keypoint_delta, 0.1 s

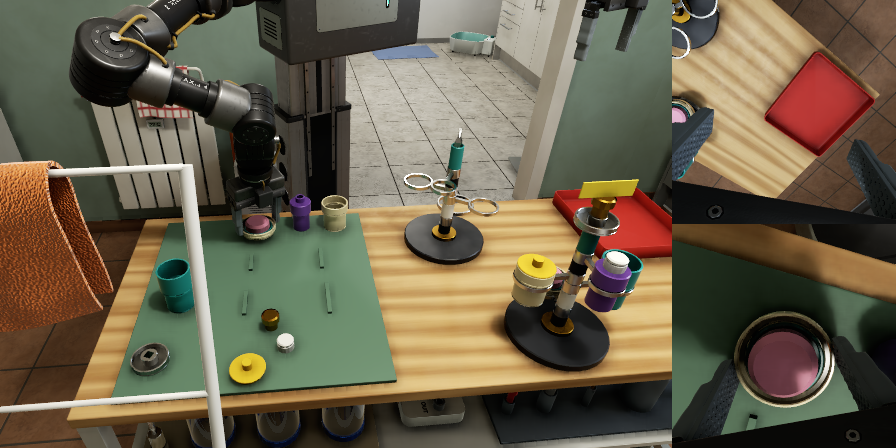R -171 605 856, -8 99 12, 83 0 56, 77. L 493 254 915, 0 100 0, 87 0 50, 110. Base. Camera 647, 0 58 81, 100 0 0

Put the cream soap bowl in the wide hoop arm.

R500476501509500505491500495 L500500500 B500500500
